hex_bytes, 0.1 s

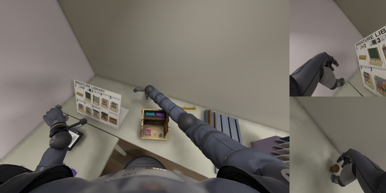R 22 683 539, 0 100 0, 3 0 100, 27, tips 15 18 124, 15 76 125, 6 43 74, -10 40 66, -21 39 60. L -477 502 276, -45 71 54, 45 71 -55, 28, tips 14 -18 124, 15 -76 126, 6 -44 74, -10 -40 66, -21 -39 60. Base. Head 0 52. Camera 722, 0 79 61, 100 0 0

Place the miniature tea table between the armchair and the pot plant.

800800800800800800C9A800800800800800800800800800800800800800800800800800800800800800B71800800800800800800800800800800800800800800800800800800800800
